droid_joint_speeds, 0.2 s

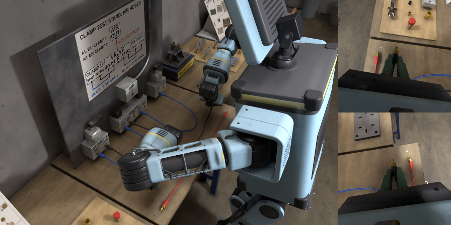R joints 98 32 -122 120 68 -100 -1, 330 -262 88, 4 -60 -80, -100 -9 1, 14. L joints 93 44 -116 123 59 -104 -9, 329 312 87, 5 60 -80, 100 -9 -1, 14. Torso joints 499. Base. Camera -71 878 1082, 38 -64 -67, -86 -51 1

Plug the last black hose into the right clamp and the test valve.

[0.28, -0.01, 0.03, 0.07, -0.14, 0.02, -0.60, 1.00, 0.24, -0.21, 0.09, 0.02, -0.01, -0.05, -0.51, 1.00, 0.000, 0.000, 0.000, 0.00]
